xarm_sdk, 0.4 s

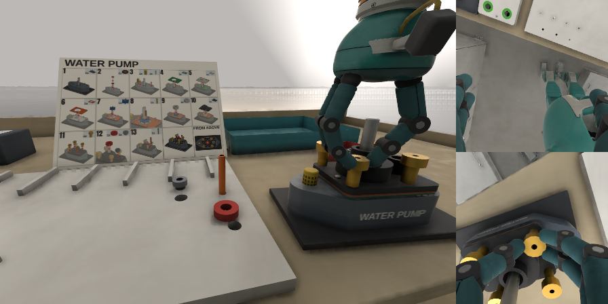R 310 -298 110, -1 0 -100, 64 77 -1, 16, tips 0 -16 145, 12 16 146, -12 18 146. L 344 275 398, 0 0 -100, 0 -100 0, 126, tips 0 75 145, 12 -74 147, -12 -74 147. Base. Head -29 18. Camera 190 -45 189, 83 -45 -31, -48 -88 0
right.set_servo_cartesian([310.3, -298.0, 110.0, -179.3, -0.4, 140.3])
right.set_gripper_position(106)
right.move_thumb(0.0, -16.2, 144.6)
right.move_index(11.5, 15.7, 145.8)
right.move_middle(-11.5, 17.7, 146.0)
left.set_servo_cartesian([343.7, 275.4, 397.8, 180.0, 0.0, 0.1])
left.set_gripper_position(850)
left.move_thumb(0.0, 75.1, 145.4)
left.move_index(11.5, -74.1, 146.5)
left.move_middle(-11.5, -74.1, 146.5)
base.move(0.0, 0.0, 0.0)
head.move(-28.6, 18.3)

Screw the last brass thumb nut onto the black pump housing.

right.set_servo_cartesian([309.7, -295.9, 110.0, -179.4, 0.2, 85.9])
right.set_gripper_position(5)
right.move_thumb(0.0, -7.4, 141.4)
right.move_index(11.5, 8.9, 143.7)
right.move_middle(-11.5, 10.0, 143.8)
left.set_servo_cartesian([343.7, 275.4, 397.7, 180.0, 0.0, 0.1])
base.move(0.1, 0.0, 0.0)
head.move(-28.4, 18.2)
